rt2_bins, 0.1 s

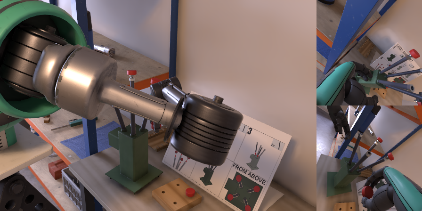R 424 -112 314, 13 8 -99, 63 76 15, 25, tips 15 26 124, 23 66 125, 6 67 125, -10 42 57, -22 41 52. L 393 159 300, 13 -94 -33, -79 -30 54, 44, tips 14 -17 124, 24 -76 125, 6 -76 125, -10 -40 66, -22 -39 59. Base. Camera -284 -741 897, 66 58 -48, 66 -75 1

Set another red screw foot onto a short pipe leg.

0 125 136 146 129 125 139 229 128 129 128 128 128 128 128 128 128 128 129 127 128 128 128 128 128 128 128 128 128 138 128 128 128 128 128 128 128 128 128 128 128 128 128 128 128 128 128 128
